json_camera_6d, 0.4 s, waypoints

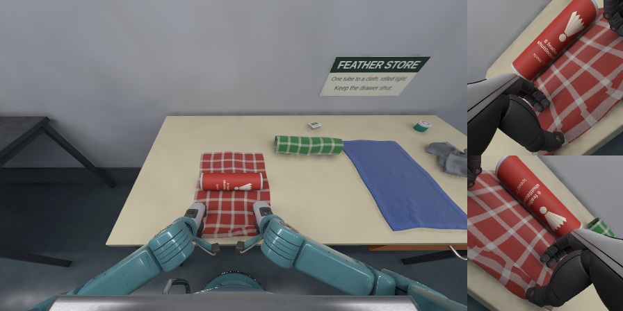R 82 227 534, 0 66 75, -1 -75 66, 48, tips 15 15 124, 21 79 125, 4 79 125. L -109 232 529, 0 67 75, 1 75 -67, 48, tips 15 -16 124, 21 -79 126, 5 -79 125. Base. Head 0 49. Camera 1372, 0 -66 -75
{"right": {"position": [0.082, 0.227, 0.534], "rotation": [-1.000, 0.007, -0.007, -0.009, -0.752, 0.659], "gripper": 0.048, "thumb": [0.015, 0.015, 0.124], "index": [0.021, 0.079, 0.125], "middle": [0.004, 0.079, 0.125]}, "left": {"position": [-0.109, 0.232, 0.529], "rotation": [1.000, -0.005, 0.003, 0.006, 0.746, -0.665], "gripper": 0.048, "thumb": [0.015, -0.016, 0.124], "index": [0.021, -0.079, 0.126], "middle": [0.005, -0.079, 0.125]}, "base": [0.000, 0.000, 0.000], "head": [0.002, 0.851]}

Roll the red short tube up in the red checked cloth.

{"right": {"position": [0.082, 0.230, 0.538], "rotation": [-1.000, 0.007, -0.007, -0.009, -0.752, 0.659], "gripper": 0.049, "thumb": [0.015, 0.015, 0.124], "index": [0.021, 0.079, 0.125], "middle": [0.004, 0.079, 0.125]}, "left": {"position": [-0.109, 0.234, 0.532], "rotation": [1.000, -0.005, 0.003, 0.006, 0.746, -0.666], "gripper": 0.048, "thumb": [0.015, -0.016, 0.124], "index": [0.021, -0.079, 0.126], "middle": [0.005, -0.079, 0.125]}, "base": [0.000, 0.000, 0.000], "head": [0.003, 0.851]}
